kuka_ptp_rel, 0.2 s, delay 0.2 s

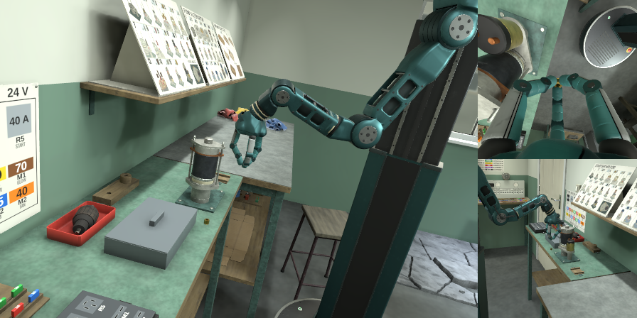R joints 55 19 93 -16 -75 -158, 326 -397 154, 0 -1 -100, -21 98 -1, 7, tips 0 -10 152, 11 6 152, -11 6 152. Torso joints 812. Base. Camera 1142 63 462, -82 -48 -31, -55 82 18

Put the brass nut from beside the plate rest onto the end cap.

PTP_REL {A1 -0.29, A2 6.07, A3 -4.52, A4 2.70, A5 -1.46, A6 -3.66}
GRIP(0.0)
